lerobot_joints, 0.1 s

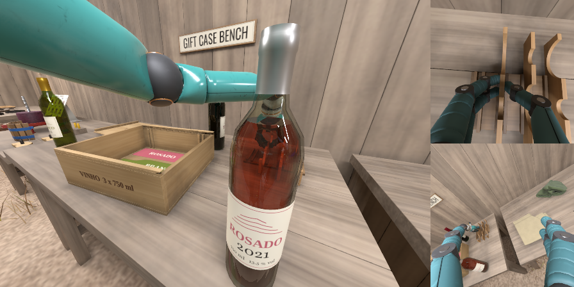R joints 32 89 58 136 -76 97 -17, 290 -305 510, 87 24 -43, 4 -91 -42, 126, tips 0 -75 146, 12 74 147, -12 74 147. L joints 71 38 -49 56 -133 71 -43, 699 282 56, 45 14 -88, 30 -95 0, 3, tips 0 10 145, 12 -10 147, -12 -10 146. Torso joints 481. Base. Head 44 21. Camera 175 65 256, 67 65 -35, 70 -72 0
{"right_j1.pos": 32.3, "right_j2.pos": 88.5, "right_j3.pos": 57.6, "right_j4.pos": 136.2, "right_j5.pos": -75.6, "right_j6.pos": 96.8, "right_j7.pos": -17.1, "right_grip.pos": 100, "right_thumb_x.pos": 0.0, "right_thumb_y.pos": -74.9, "right_thumb_z.pos": 145.6, "right_index_x.pos": 11.5, "right_index_y.pos": 73.6, "right_index_z.pos": 146.7, "right_middle_x.pos": -11.5, "right_middle_y.pos": 73.6, "right_middle_z.pos": 146.7, "left_j1.pos": 70.9, "left_j2.pos": 38.5, "left_j3.pos": -48.9, "left_j4.pos": 55.8, "left_j5.pos": -132.7, "left_j6.pos": 70.6, "left_j7.pos": -42.9, "left_grip.pos": 2, "left_thumb_x.pos": 0.0, "left_thumb_y.pos": 10.1, "left_thumb_z.pos": 145.5, "left_index_x.pos": 11.5, "left_index_y.pos": -9.5, "left_index_z.pos": 146.8, "left_middle_x.pos": -11.5, "left_middle_y.pos": -9.6, "left_middle_z.pos": 146.2, "t1.pos": 480.7, "forward.pos": 0.0, "left.pos": 0.0, "turn_left.pos": 0.0, "pan.pos": 44.2, "tilt.pos": 20.5}

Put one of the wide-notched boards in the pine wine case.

{"right_j1.pos": 32.3, "right_j2.pos": 88.5, "right_j3.pos": 57.6, "right_j4.pos": 136.2, "right_j5.pos": -75.6, "right_j6.pos": 96.8, "right_j7.pos": -17.1, "right_grip.pos": 100, "right_thumb_x.pos": 0.0, "right_thumb_y.pos": -74.9, "right_thumb_z.pos": 145.6, "right_index_x.pos": 11.5, "right_index_y.pos": 73.6, "right_index_z.pos": 146.8, "right_middle_x.pos": -11.5, "right_middle_y.pos": 73.6, "right_middle_z.pos": 146.8, "left_j1.pos": 72.3, "left_j2.pos": 39.8, "left_j3.pos": -48.5, "left_j4.pos": 57.8, "left_j5.pos": -131.7, "left_j6.pos": 73.2, "left_j7.pos": -42.8, "left_grip.pos": 0, "left_thumb_x.pos": 0.0, "left_thumb_y.pos": -6.9, "left_thumb_z.pos": 137.7, "left_index_x.pos": 11.5, "left_index_y.pos": 5.2, "left_index_z.pos": 140.8, "left_middle_x.pos": -11.5, "left_middle_y.pos": 1.1, "left_middle_z.pos": 141.6, "t1.pos": 480.8, "forward.pos": -0.1, "left.pos": 0.2, "turn_left.pos": 0.0, "pan.pos": 44.0, "tilt.pos": 20.5}
